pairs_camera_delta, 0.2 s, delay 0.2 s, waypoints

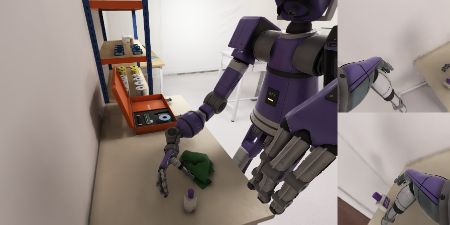R 37 259 614, 53 66 -53, -83 28 -48, 96, tips 15 -12 123, 21 105 124, 4 106 125, -12 103 122. L 167 80 232, 1 86 50, 93 -20 32, 96, tips 15 12 123, 21 -106 124, 4 -106 125, -13 -107 122. Base. Camera 599, -1 -86 -50

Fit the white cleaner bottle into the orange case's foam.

R: position x=+17 y=+15 z=-11 grip=-17 thumb thumb_x=+0 thumb_y=+13 thumb_z=+1 index index_x=+0 index_y=-13 index_z=+1 middle middle_x=+0 middle_y=-14 middle_z=+0 ring ring_x=+0 ring_y=-11 ring_z=+0 | L: position x=+0 y=+0 z=-1 rotation rx=-0.1 ry=-0.1 rz=-0.1 | base forward=+0 left=+0 turn_left=+0.0
